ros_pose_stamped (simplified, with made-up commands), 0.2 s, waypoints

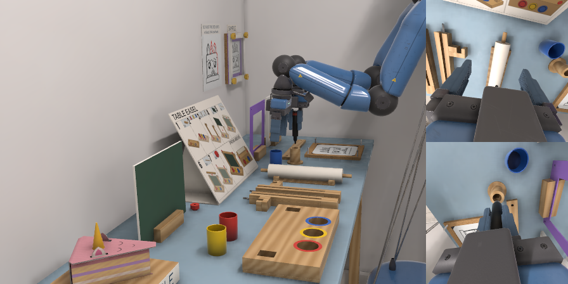R 514 44 140, -1 1 -100, 100 1 -1, 21. L 525 272 155, 8 1 -100, 0 -100 -1, 94. Base. Camera 156 1887 505, 34 -91 -22, -94 -34 -3
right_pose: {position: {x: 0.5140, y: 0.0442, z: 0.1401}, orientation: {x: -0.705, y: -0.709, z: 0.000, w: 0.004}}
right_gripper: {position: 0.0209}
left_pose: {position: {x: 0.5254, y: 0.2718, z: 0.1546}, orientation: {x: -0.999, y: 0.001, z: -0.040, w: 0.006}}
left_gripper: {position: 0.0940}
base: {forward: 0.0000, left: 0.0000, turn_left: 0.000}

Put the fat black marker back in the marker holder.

right_pose: {position: {x: 0.5141, y: 0.0440, z: 0.1399}, orientation: {x: -0.705, y: -0.709, z: -0.001, w: 0.004}}
right_gripper: {position: 0.0000}
base: {forward: 0.0000, left: -0.0001, turn_left: 0.000}
